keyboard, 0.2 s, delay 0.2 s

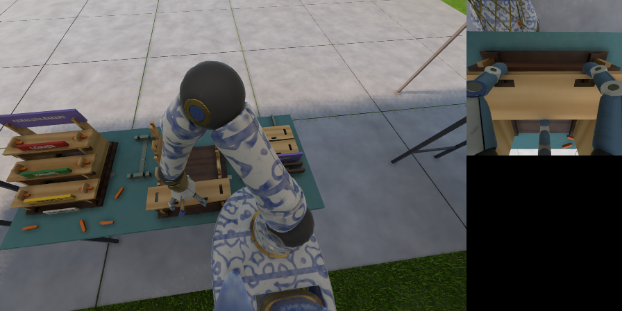R -184 722 210, 0 100 -1, -92 0 38, 128, tips 0 -71 147, 63 37 147, -61 37 146. Base. Head -7 60. Camera 850, 0 87 50, 100 0 0

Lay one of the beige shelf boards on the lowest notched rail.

> f6 w1 x15
